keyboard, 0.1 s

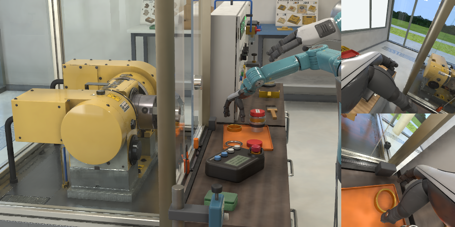R 274 683 2191, 0 100 0, -60 0 80, 85, tips 15 -3 124, 21 97 125, 3 97 125. L 296 230 1292, -40 60 69, 85 -4 52, 96, tips 15 12 123, 21 -106 124, 4 -106 125. Base. Camera 750, 0 29 96, 100 1 0

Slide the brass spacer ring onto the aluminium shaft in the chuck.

R> f8 x9 thumb 0 3 0 index 0 -2 0 middle 0 -3 0
